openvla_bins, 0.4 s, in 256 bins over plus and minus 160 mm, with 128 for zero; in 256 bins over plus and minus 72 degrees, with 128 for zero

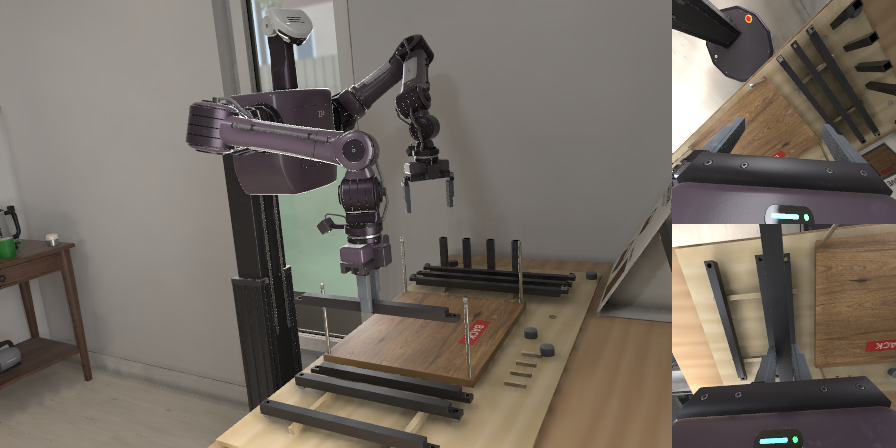R 64 148 1054, 9 97 21, 51 -22 83, 20. L 252 -50 1533, 9 97 21, 97 -14 22, 110. Base. Camera 564, -9 -97 -21

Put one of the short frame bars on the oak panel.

151 104 176 128 128 128 0 128 128 128 128 128 128 255 128 128 128
